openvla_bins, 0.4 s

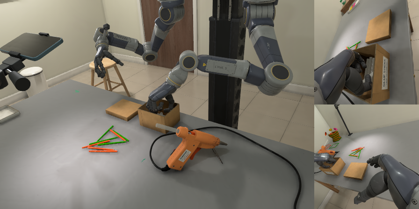R -212 -173 1167, 70 70 -16, -60 45 -67, 96, tips 15 -12 123, 21 106 124, 4 107 126, -12 107 122, -28 104 102. L 15 38 960, 8 92 37, 100 -6 -7, 11, tips 18 -29 106, 17 -65 108, 7 -44 74, -10 -40 66, -21 -39 59. Camera 551, -9 -86 -50

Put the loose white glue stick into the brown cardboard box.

128 128 128 128 128 128 255 128 128 128 128 128 128 128 128 128 128 128 128 128 128 128 132 76 111 119 126 133 73 127 138 130 127 117 128 128 128 128 128 128 128 128 128 128
